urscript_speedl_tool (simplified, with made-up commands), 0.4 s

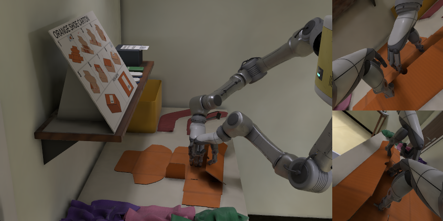R 148 784 1517, -3 100 -4, -14 -4 -99, 96, tips 9 -6 134, 25 109 135, 8 104 137, -11 109 131. L 148 745 1422, -16 99 3, 93 16 -34, 36, tips 13 -15 127, 16 -88 128, 7 -47 80, -10 -44 71. Base. Camera 803, 0 35 94, 100 -1 0

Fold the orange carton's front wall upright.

right: speedl(in_tool([0.006, -0.008, 0.020, 0.06, 0.01, 0.00]), a=5)
right: rq_move(14)
right: set_thumb([0.000, 0.000, 0.000])
right: set_index([0.000, 0.000, 0.000])
right: set_middle([-0.003, 0.012, -0.004])
right: set_ring([0.000, 0.000, 0.000])
left: speedl(in_tool([0.000, -0.006, 0.009, 0.09, 0.03, 0.00]), a=5)
left: rq_move(201)
left: set_thumb([0.000, 0.000, 0.000])
left: set_index([0.000, 0.000, 0.000])
left: set_middle([0.000, 0.000, 0.000])
left: set_ring([0.000, 0.000, 0.000])
set_base([0.000, 0.000, 0.000])
